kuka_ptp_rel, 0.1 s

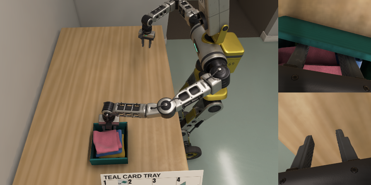R joints 69 81 -77 121 83 -85 -29, 345 -346 132, -1 0 -100, 93 -36 -1, 40. L joints 71 24 -75 39 73 -75 -78, 619 279 46, 11 -1 -99, -99 3 -11, 49. Torso joints 434. Base. Camera 484 865 1128, -4 -61 -79, -100 7 0

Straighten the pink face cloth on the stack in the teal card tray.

L: PTP_REL {A1 0.06, A2 -0.18, A3 -0.05, A4 -0.29, A5 -0.03, A6 -0.08, A7 -0.10}
L: GRIP(43.3)
